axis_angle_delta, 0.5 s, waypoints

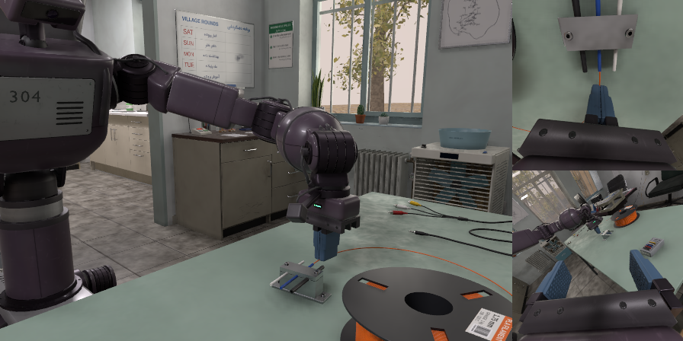R 482 -245 215, 58 81 -7, 76 -57 -33, 94. L 748 250 43, -2 1 -100, -100 8 2, 0. Camera 1100 -290 307, -68 71 -19, 72 69 0

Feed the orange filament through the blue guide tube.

right position: 0.0 0.0 0.0
left position: 0.1 -1.0 0.0; rotation: -0.01 0.00 1.00 1.8
